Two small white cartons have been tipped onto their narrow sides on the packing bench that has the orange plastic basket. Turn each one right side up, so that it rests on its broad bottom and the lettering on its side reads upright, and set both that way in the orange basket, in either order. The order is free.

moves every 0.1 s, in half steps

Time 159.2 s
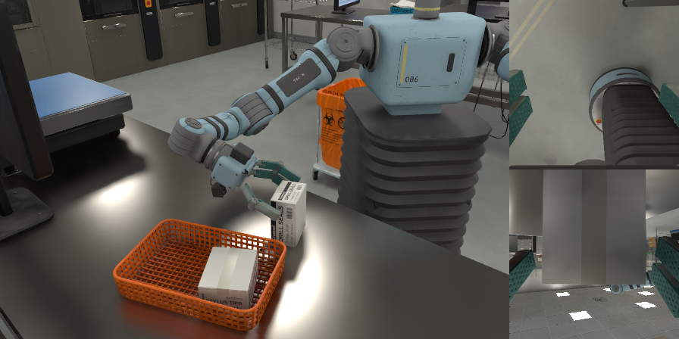C528 R512611428583546469535500594106e495593497 L663631403500600500400500498120e662587461

R500500500500500500460
R500498500500500500468
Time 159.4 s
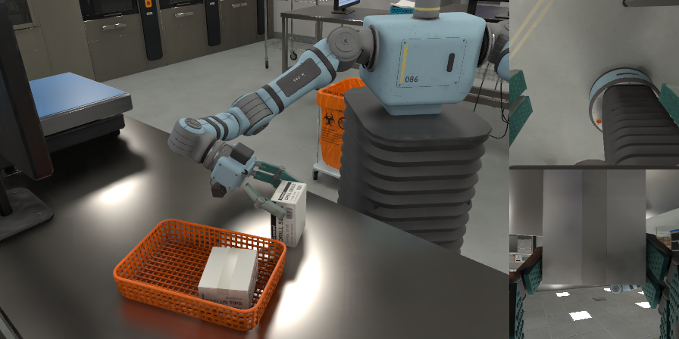C528 R512611428583546469535500594083e495593497 L663631403500600500400500498120e662587461

hold
hold
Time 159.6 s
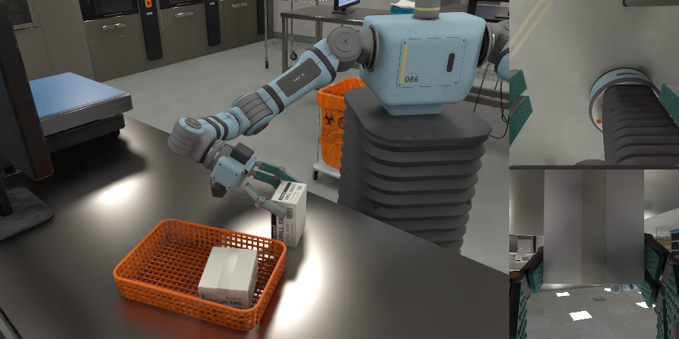C528 R512611428583546469535500594077e495593497 L663631403500600500400500498120e662587461

hold
R501500502
hold
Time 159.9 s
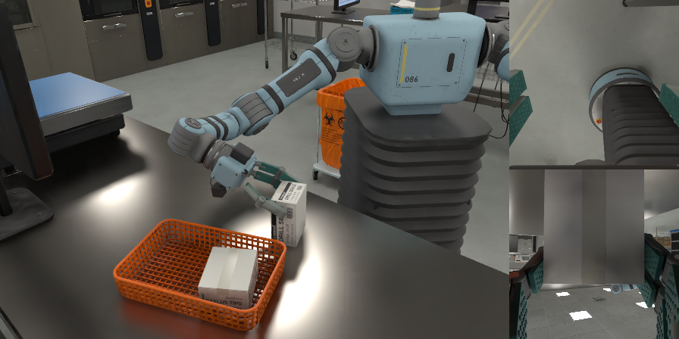C528 R512611428583546468535500594077e495593497 L663631403500600500400500498120e662587461

hold
R499478503496496506500
